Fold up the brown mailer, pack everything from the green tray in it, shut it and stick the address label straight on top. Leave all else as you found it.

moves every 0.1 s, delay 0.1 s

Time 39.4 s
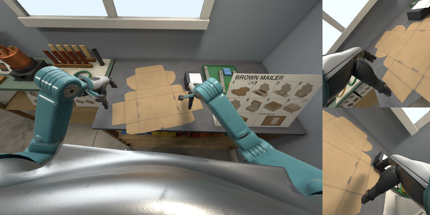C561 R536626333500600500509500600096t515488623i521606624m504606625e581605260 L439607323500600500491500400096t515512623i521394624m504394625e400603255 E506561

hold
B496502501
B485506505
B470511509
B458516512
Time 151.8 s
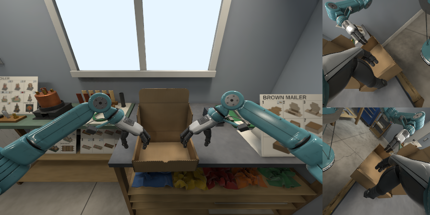C529 R535594335500600500400500497078t515500625i521593625m504593625e601565287 L470594333498600499400498497060t515491625i521416625m504416625e399567289 E500529

R498510498500501499500 L498510502500502500500
R499515499i500494500m500495500 L498515502t500496500i500505500m500505500
R500517500500501500500t500503500i500494500m500495500 L499517501t500496500i500505500m500505500
R500515500t500503500i500494500m500495500 L500515500t500496500i500505500m500505500
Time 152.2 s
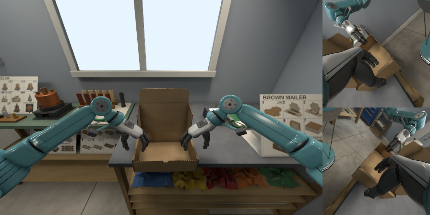C529 R534599335500600500400500498068t515503625i521586625m504588625e602567286 L470600334498600499400498498049t515486625i521422625m504421625e399570288 E500529

R500511500t500503500i500495500m500495500 L500511500t500496500i500505500m500505500
R500506500t500503500i500495500m500495500 L500506500t500496500i500505500m500505500
R500504500t500504500i500495500m500495500 L500504500t500495500i500505500m500505500
Ri500495500m500495500 Lt500495500i500505500m500505500
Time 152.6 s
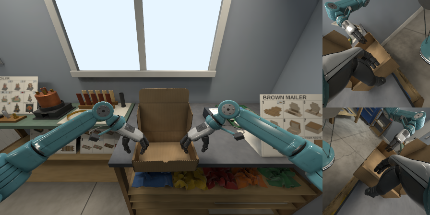C529 R534602335500600500400500498058t515507625i521579625m504581625e602569285 L470603334498600499400498498038t515481625i521429625m504428625e399572287 E500529

Rt500504500i500495500m500495500 L500501500t500495500i500505500m500505500
Rt500504500i500495500m500495500 Lt500495500i500505500m500505500
Rt500504500i500495500m500495500 Lt500495500i500505500m500505500
Rt500505500i500495500m500495500 Lt500494500i500505500m500505500
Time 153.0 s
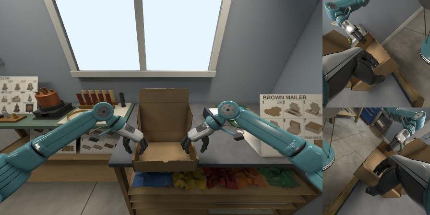C529 R534603335500600500400500498047t515512625i521573625m504575625e602569285 L470603334498600499400498498026t515476625i521435625m504434625e399572287 E500529

Rt500505500i500495500m500495500 Lt500494500i500505500m500505500
Rt500505500i500495500m500495500 Lt500494500i500505500m500505500
Rt500505500i500495500m500495500 Lt500495500i500505500m500505500
Rt500506500i500495500m500495500 Lt500494500i500506500m500505500
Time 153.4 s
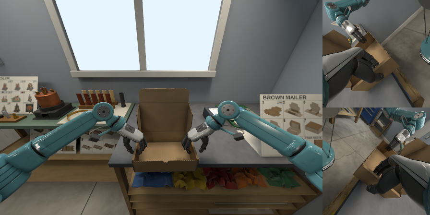C529 R534603335500600500400500498035t515517625i521567625m504569625e602569285 L470603334498600499400498498013t516469625i521441626m504440625e399572287 E500529

Rt500506500i500495500m500495500 Lt500494500i500506500m500505500
Rt500506500i500495500m500495500 Lt500494500m500505500
Rt500506500i500495500m500495500 Lt500498499i500502499m500501500
Rt500506500i500495500m500495500 Lt500493498i499505498m500501499
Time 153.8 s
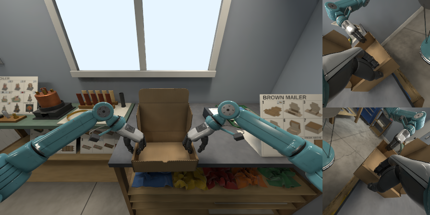C529 R534603335500600500400500498023t515524625i521561626m505563626e602569285 L470603334498600499400498498007t516466625i521444626m504444626e399572287 E500529

Rt500506500i500500499m500495500 Lt501488496i499508497m500503498
Rt500506500i500501500m500497500 Lt501485495i499510496m500505497
Rt500506500i500501500m500500499
Rt500506499 Li499511496
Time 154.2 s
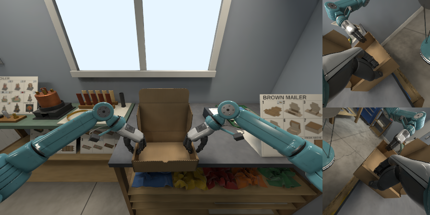C529 R534602335500600500400500498015t515531625i521561626m504560626e602569285 L470603334498600499400498498005t515464625i521444626m504444625e399572287 E500529

Rt500506500 Lm500505498
Rt500506500
hold
Rt500505500
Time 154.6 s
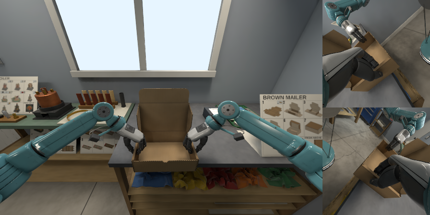C529 R534603335500600500400500498009t515538625i521561626m504561625e602569285 L470603334498600499400498498005t515464625i520444626m504444625e399572287 E500529

Rt500503500i500498500
Rt500505498i500495498m500498499
Rt501510496i500492497m500496498
Rt501513495i499490497m500495498
Ri499491497
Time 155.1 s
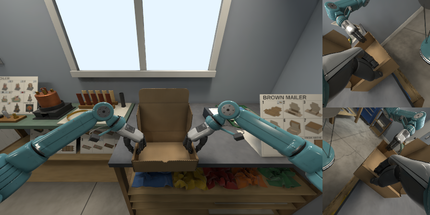C529 R534603335500600500400500498006t515540624i521560625m504561625e602569285 L470603334498600499400498498005t515464625i520445626m504444625e399572287 E500529

R500500500 B504500499
B513501497
B526501495
B539502493
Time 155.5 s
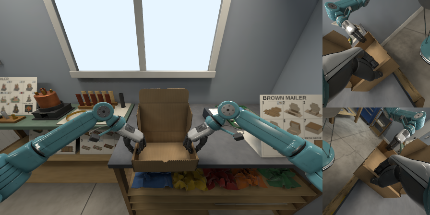C529 R534602335500600500400500498005t515540624i521559625m504560625e602569288 L470603334498600500400498498005t515464625i520445626m504444625e399572290 E500529

B549502491
B556502489
B560502488
B561503488
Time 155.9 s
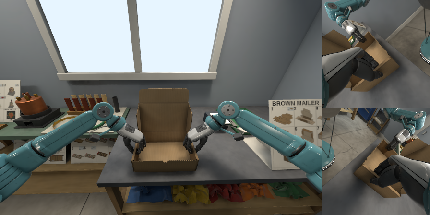C529 R534603335500600500400500498005t515540624i521560625m504560625e602569288 L470603334498600499400498498005t515464625i520445626m504444625e399572291 E500529

B560503489
B555502489
B548502490
B538502493
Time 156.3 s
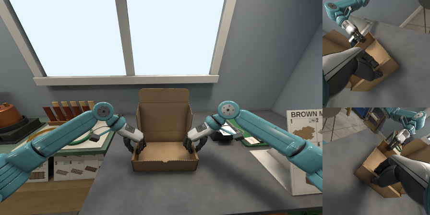C529 R534603335500600500400500498005t515540624i521559625m504560625e602569287 L470603334499600499400498498005t515464625i520445626m504444625e399572290 E500529

B527501495
B514500497
hold
hold
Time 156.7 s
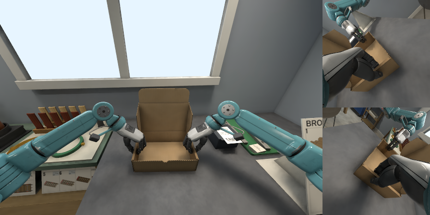C529 R534603335500600500400500498005t515540624i521560625m504560625e602569285 L470603334498600499400498498005t515464625i520445626m504444625e399572287 E500529

hold
hold
hold
hold
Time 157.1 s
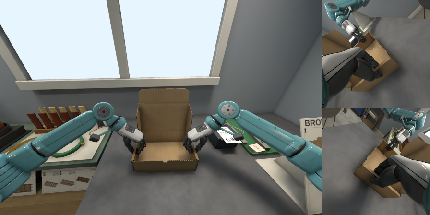C529 R534603335500600500400500498005t515540624i521560625m504560625e602569285 L470603334498600499400498498005t515464625i520445626m504444625e399572287 E500529

R500500500t501509497i500494498m500497499 Lt500489497i500508498m501504499
Rt500503499i500498500m500499500 Lt500496499i500503499m500501499
Rt500499500i500501500m500501500 Lt500501500i500499500m500499500
Rt500499500i500501500m500501500 Lt500501500
Rt500498500i500502500m500502500 Lt500502500i500498500m500498500
Rt500498500i500502500m500503500 Lt500502500i500498500m500498500
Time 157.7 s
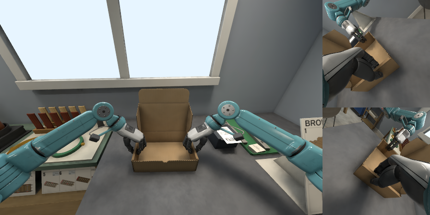C529 R534603335500600500400500498009t515538625i521561625m504562625e602569285 L470603334498600499400498498008t515466625i520443626m504442626e399572287 E500529

Rt500493500i500506500m500506500 Lt500505499i500493499m500494499
Rt500486500i500511500m500511500 Lt500510500i500489500m500490500
Rt500484500i500513500m500513500 Li500488500m500489500
Ri500508500m500508500
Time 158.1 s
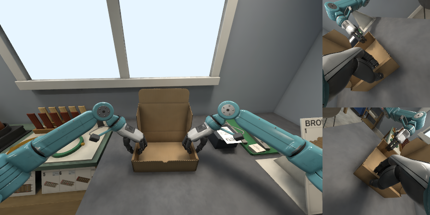C529 R534603335500600500400500498027t515529625i521570626m504570625e602569285 L470603334498600499400498498023t515473625i521434626m504435625e399572287 E500529

Ri500502500m500502500 Lt500503500
hold
Li501500500
hold
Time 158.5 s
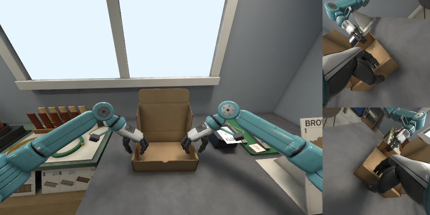C529 R534603335500600500400500498039t515520625i521574626m504575625e602569285 L470603334498600499400498498033t515477625i521429626m504429625e399572287 E500529

R500498500 L500498500
R499486501 L499487501500500499500
R496474500 L497476501500499499500
R489471493499499499500 L490474497501497499500
R481474484499498497500 L481479492501495499500
